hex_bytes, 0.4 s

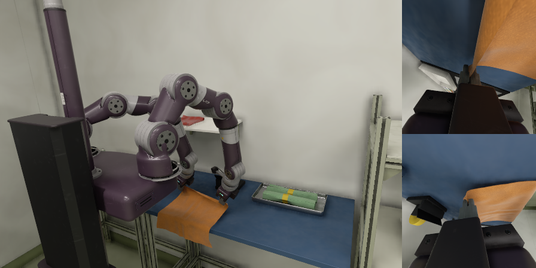R 58 606 1043, -20 86 48, -62 26 -74, 2. L -135 607 1199, -25 83 49, -61 26 -75, 6. Base. Camera 1480, -2 27 96, 100 6 0

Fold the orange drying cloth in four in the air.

7A377373D85D7E17DAFFF78E74E7548717F87E3FFF800800800
